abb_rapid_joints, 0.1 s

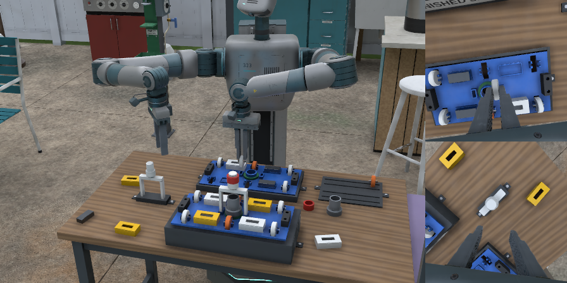R joints 99 59 -88 111 -81 98 -63, 546 -346 196, -1 1 -100, -90 -43 0, 55. L joints 104 8 -101 109 100 -77 89, 469 -67 130, -1 0 -100, -18 -98 0, 13. Torso joints 649. Base. Camera 2129 25 994, -89 -11 -44, -10 99 -4
T_ROB_R: MoveAbsJ [99.4,59.0,-87.7,110.9,-81.5,97.8,-63.2], vmax, fine, tool0;
T_ROB_R: g_MoveTo 54.8;
T_ROB_L: MoveAbsJ [103.7,7.6,-100.9,109.4,100.4,-77.2,88.9], vmax, fine, tool0;
T_ROB_L: g_MoveTo 12.6;
Set_torso [649.1];
Set_base [0.0,0.0,0.0];

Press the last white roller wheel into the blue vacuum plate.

T_ROB_R: MoveAbsJ [98.5,60.2,-87.8,100.5,-84.3,98.5,-82.0], vmax, fine, tool0;
T_ROB_L: MoveAbsJ [102.8,-1.4,-101.1,99.9,100.6,-76.6,88.5], vmax, fine, tool0;
T_ROB_L: g_MoveTo 0.0;
Set_base [0.0,-0.1,0.0];
